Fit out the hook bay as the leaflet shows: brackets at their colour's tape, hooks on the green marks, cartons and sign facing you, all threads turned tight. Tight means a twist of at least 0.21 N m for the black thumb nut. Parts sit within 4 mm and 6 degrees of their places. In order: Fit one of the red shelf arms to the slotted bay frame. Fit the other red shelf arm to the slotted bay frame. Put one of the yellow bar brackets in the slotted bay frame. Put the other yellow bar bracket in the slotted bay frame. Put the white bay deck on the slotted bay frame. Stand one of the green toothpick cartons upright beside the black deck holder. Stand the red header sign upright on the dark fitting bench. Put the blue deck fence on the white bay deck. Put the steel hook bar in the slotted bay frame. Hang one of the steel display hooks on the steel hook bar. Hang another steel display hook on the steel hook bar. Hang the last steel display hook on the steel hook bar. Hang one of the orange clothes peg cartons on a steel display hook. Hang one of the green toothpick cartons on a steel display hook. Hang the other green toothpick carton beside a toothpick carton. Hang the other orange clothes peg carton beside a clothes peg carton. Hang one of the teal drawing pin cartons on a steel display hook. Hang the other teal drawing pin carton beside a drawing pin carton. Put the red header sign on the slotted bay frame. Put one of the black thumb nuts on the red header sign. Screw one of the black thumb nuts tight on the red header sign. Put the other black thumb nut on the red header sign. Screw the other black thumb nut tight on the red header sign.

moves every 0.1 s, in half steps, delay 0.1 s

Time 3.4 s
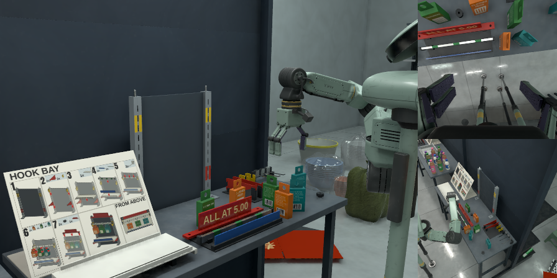C511 R567579585500600500581500559120e649543616

hold
R500494500
R500482500e500482500
R500464500e500464500
R500452500e500454500
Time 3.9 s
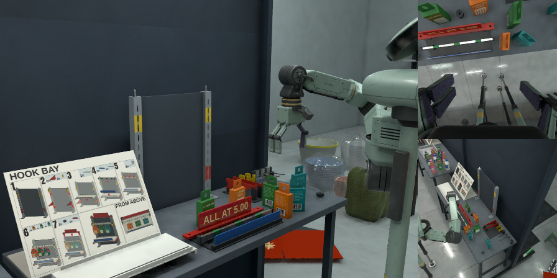C511 R567576585500600500581500559120e649542616

R500448500e498454498
R500454500e500456498
R500460500e500460500
R500468500e500462502
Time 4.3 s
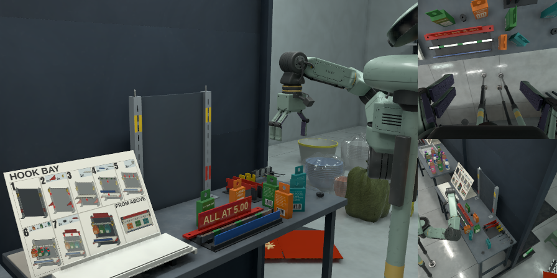C511 R567566585500600500581500559120e648532616

R500482500e500472502
hold
R500500500
hold
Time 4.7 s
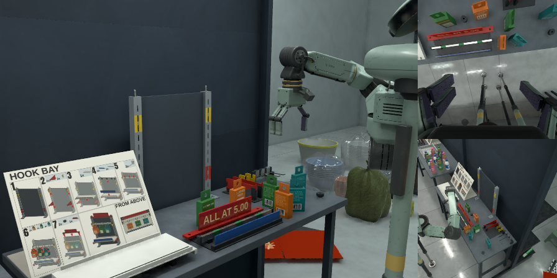C511 R567562585500600500581500559120e649526616

hold
R500498500
B500501500
B501504501
B502508501
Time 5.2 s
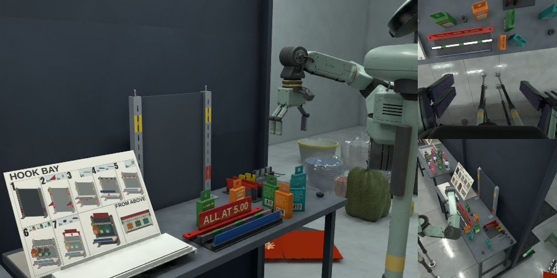C511 R567562585500600500581500559120e649526616

B503512502
B503516503
B504520503
B505523504
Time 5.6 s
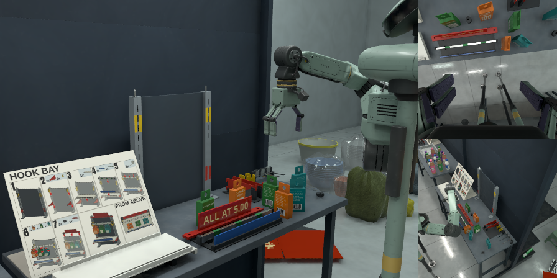C511 R561562582500600500581500559120e643526614

B506526504
B507529505
B507532505
B508535506
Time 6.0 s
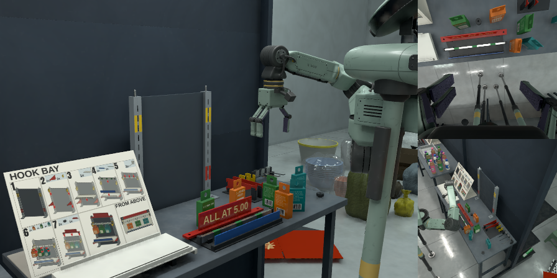C511 R549562576500600500580500560120e632526609

B508537506
B508539506
B509540506
B510543507
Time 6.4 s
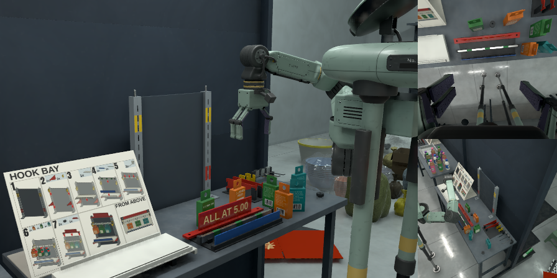C511 R532562567500600500579500562120e615526602

B509544508
B509544508
B510545507
B510545507
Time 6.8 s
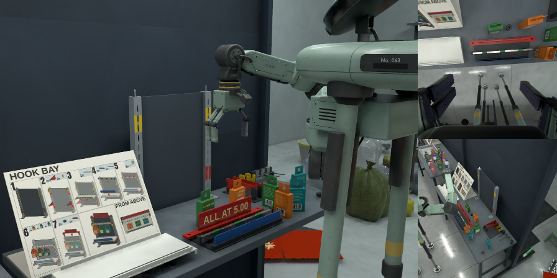C511 R515562558500600500577500563120e595526593

B510546507
B510544507
B510544507
B509542507
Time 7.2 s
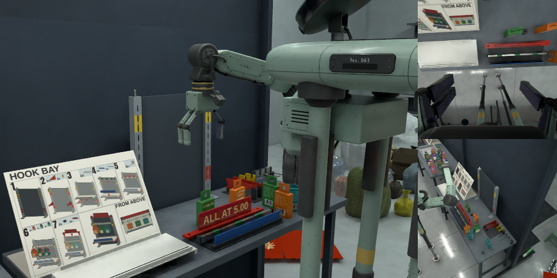C511 R493562545500600500576500565120e574526584

B508540507
B508539507
B508538506
B508535506
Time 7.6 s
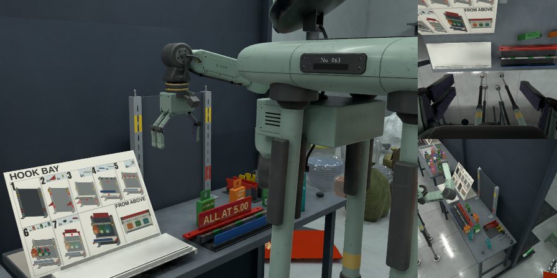C511 R478562536500600500575500566120e556526575

B507531505
B506528505
B506527504
B505523504
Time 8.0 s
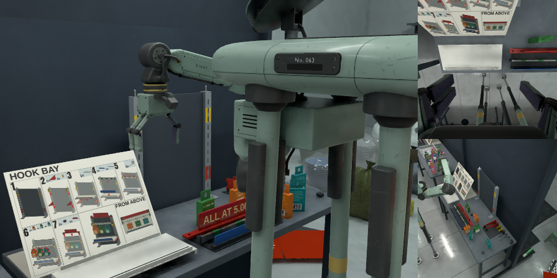C511 R463562526500600500574500568120e541526567

B505520503
B504515503
B503512502
B501508501
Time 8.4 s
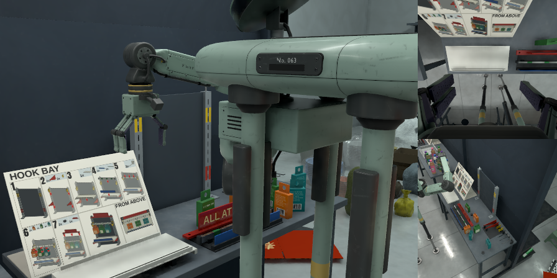C511 R455562521500600500573500568120e532526562

B500504500
hold
hold
hold
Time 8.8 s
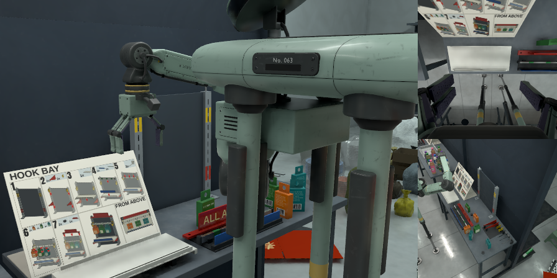C511 R454562520500600500573500568120e530526561

hold
R521484519500518502460
R542468541502536502460
R560460559503554504460
R570462569503564506460e602490464
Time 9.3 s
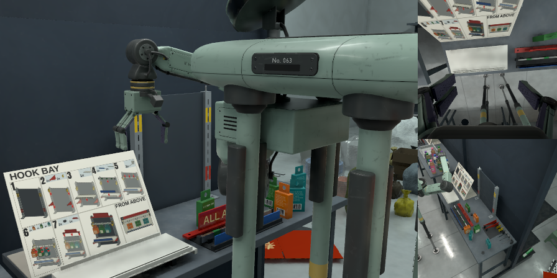C511 R458559524499600501581500559113e537525560

R576466575503572506460e607492456
R576468575503576506460e591502460
R574472575503578506460e577518470
R573474575501582508460e567524473
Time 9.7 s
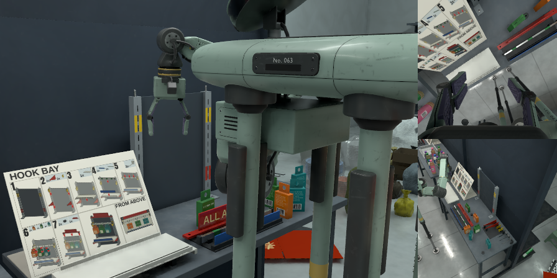C511 R474551540495600504599504511078e558525552

R570478571501582508460e564514465
R568480570501582508461e558510464
R566480570499584510500e553506461
R564484568500580512500
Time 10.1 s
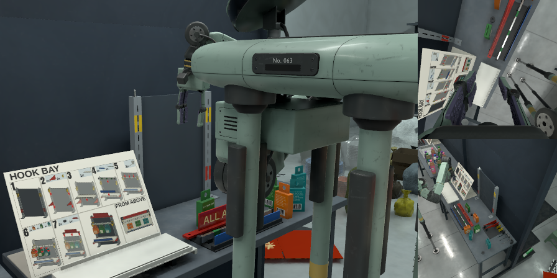C511 R489546556492599508586511451041e573529545

R564486568498582512500e541504462
R559488565498580512500e534502467
R557490567498582514500e530498466
R555492565496580515500e525502473
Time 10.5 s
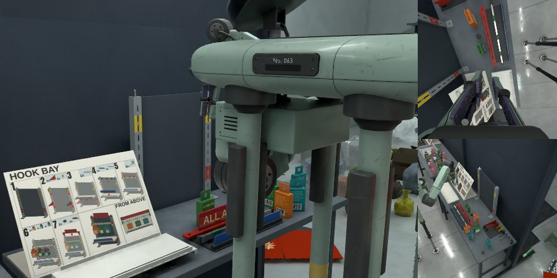C511 R503543570488599511541515410020e582530536

R555496565494580517500e521502475
R555500565494580517500e519502477
R553502566494580517500e514506486
R551506568494580517500e511506489
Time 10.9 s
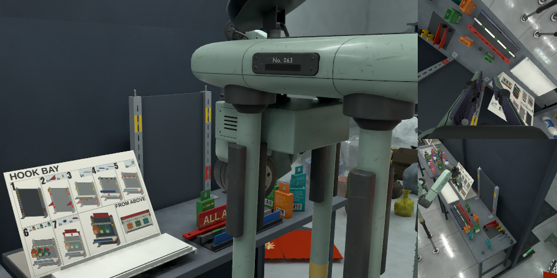C511 R515542584484598515480512403020e587530531

R549512568492582519500
R545514567492578519500
R543518567493578521500
R541524569491580521500e505514505
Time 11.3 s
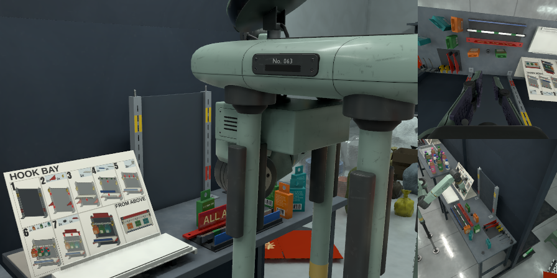C511 R526544599481596519428500430020e589531529

R539530569489580524500e504520512
R533536568489578524500
R529542567489578524500
R525546565487576524500
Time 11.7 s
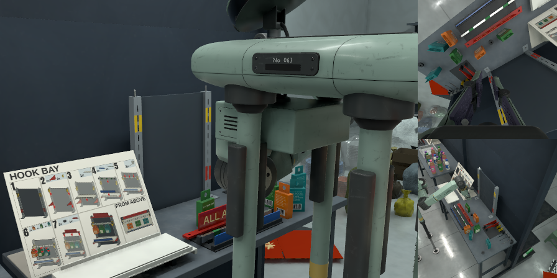C511 R534549612478595523404483477020e589534530

R523552566487576526500
R521558566487578526500
R517562564486578528500
R510566561484576528500
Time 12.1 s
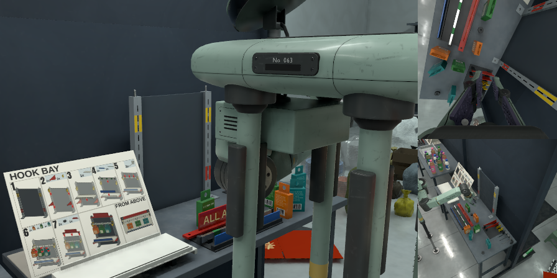C511 R540559626475593527412466534020e589537534

R508570561484576528500
R504572562484574530500
R500578563484576532500
R498580561482574531500
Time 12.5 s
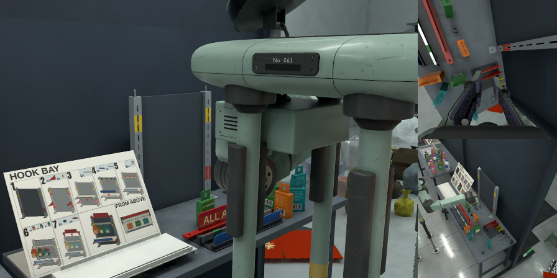C511 R543576641471591531461459583020e587544539

R492588562480574533500
R488590560480572533500
R484594559480570533500
R477594557482568531500
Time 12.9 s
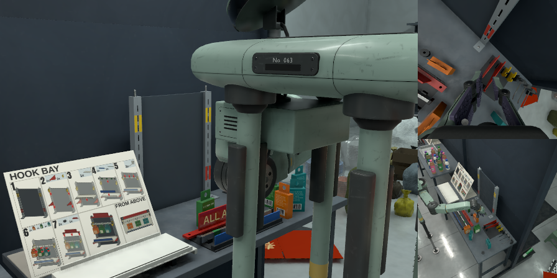C511 R542594654467588534520471594020e583552546

R473594554482562529500
R470590548483554526500
R472572536488540520500
R477548523494524513500
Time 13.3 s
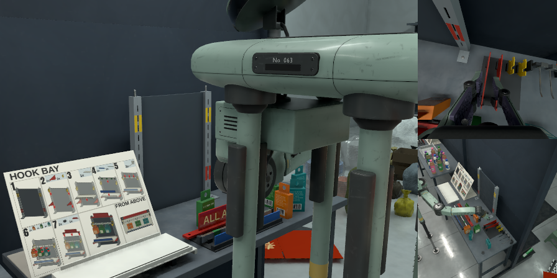C511 R538614666465586537564493576020e575563554

R485522510497512506500
R494508503500504502500
R498500500
hold
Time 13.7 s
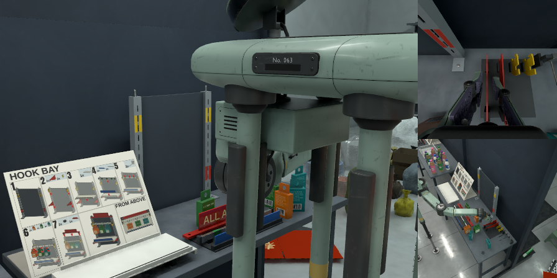C511 R535620669464585539573500568020e572566556

hold
R489516510
R480532517
R477540521
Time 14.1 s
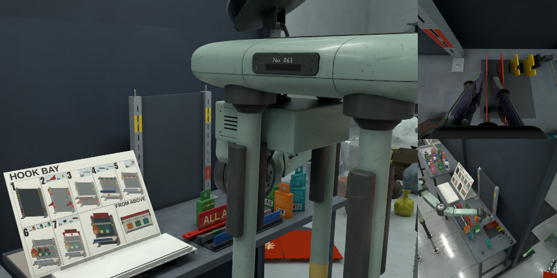C511 R534621669464585539573500568020e571567557

R483538520
R486534516
R487528512
R493516505
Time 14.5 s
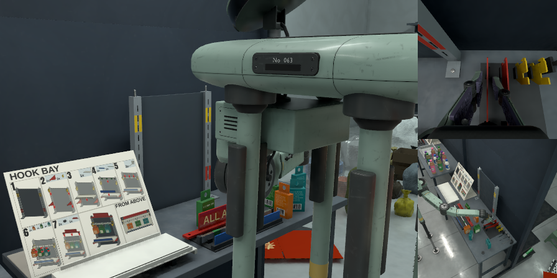C511 R530630674464585539573500569020e565572561

hold
hold
hold
hold
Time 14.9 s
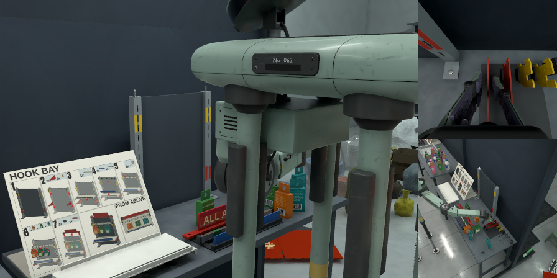C511 R529632674464585539573500568020e564573561

R500500502500500500479
hold
R500500500
hold
hold
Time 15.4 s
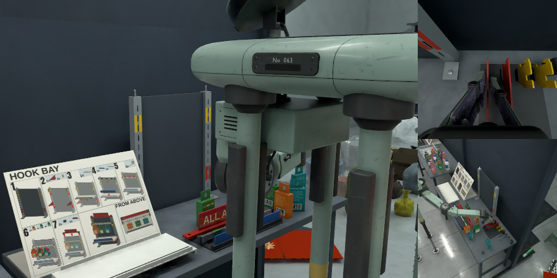C511 R529632674464585539573500568005e563573561

hold
hold
hold
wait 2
R500474500
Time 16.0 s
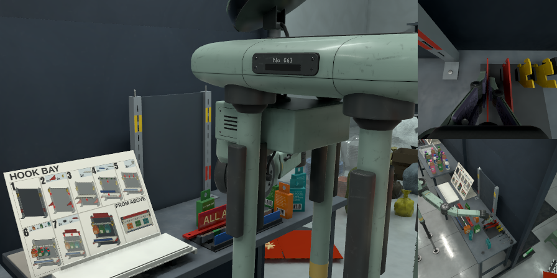C511 R529632674464585539573500568002e563573561

R499446496
R499422478
R500418456
R501424433
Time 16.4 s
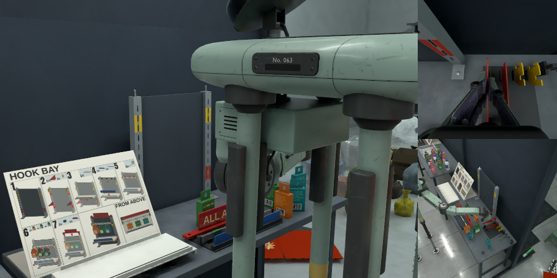C511 R529620671464585539573499568002e567567560

R500438423498500502500
R500456439498500502500
R499468460
R497484480
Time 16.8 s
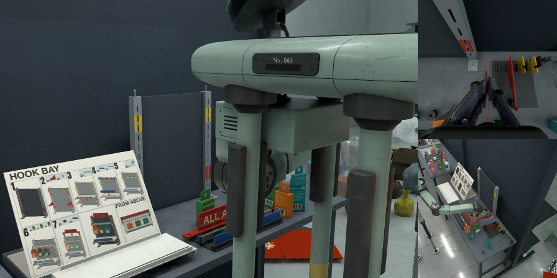C511 R529608658464585540574499568002e580557549

hold
hold
hold
B500502500
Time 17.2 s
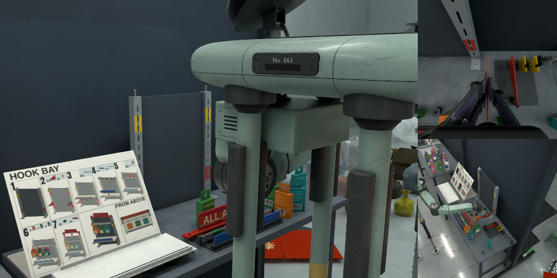C511 R529607656464585539573500568002e582556547

B500507501
B500512502
B500511502
hold
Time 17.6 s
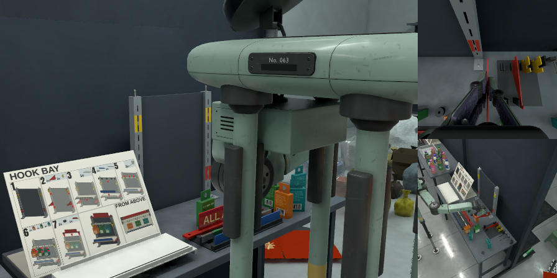C511 R526607654464585539573500568002e580556546

hold
hold
hold
hold
